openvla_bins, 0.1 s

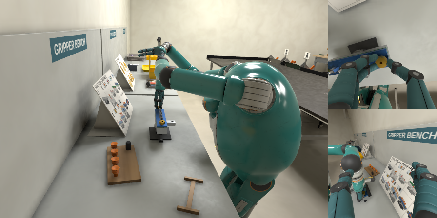R -76 -317 1288, -41 42 -81, -91 -22 35, 126, tips 0 -75 146, 12 74 147, -12 74 147. L -23 -17 1223, -6 98 20, 24 -18 95, 17, tips 0 17 144, 12 -17 146, -12 -17 146. Base. Camera 536, 5 -94 -35

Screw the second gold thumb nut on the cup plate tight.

128 128 128 128 128 128 255 128 128 128 128 128 128 128 128 128 128 128 128 125 168 137 4 128 128 128 128 128 128 128 128 128 128 128 128
